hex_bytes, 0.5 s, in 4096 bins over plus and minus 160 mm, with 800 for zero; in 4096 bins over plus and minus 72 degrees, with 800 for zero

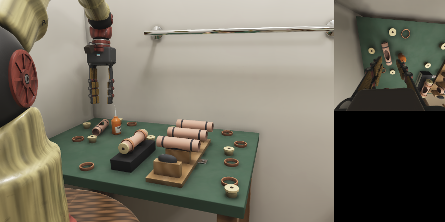R -236 214 1005, -3 99 -15, 97 -1 -25, 46. Camera 336, -1 26 97, 100 2 0

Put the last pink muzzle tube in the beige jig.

8BC787A077DD79173EA76
